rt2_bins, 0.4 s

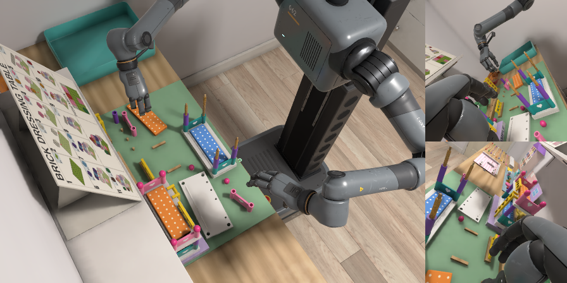R 585 -166 194, -1 1 -100, 15 99 1, 34, tips 17 22 124, 26 72 125, 6 72 125, -13 40 67. L 396 308 247, 13 -32 -94, -36 87 -35, 96, tips 17 13 122, 29 -106 123, 6 -107 125, -18 -107 121. Base. Camera 860 647 1415, -29 -41 -86, -87 49 6

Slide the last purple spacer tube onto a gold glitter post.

0 172 75 106 127 127 90 165 128 128 128 128 128 128 128 128 128 128 128 128 128 128 128 128 128 128 0 128 128 128 128 128 128 128 128 128 128 128 128 128 128 128
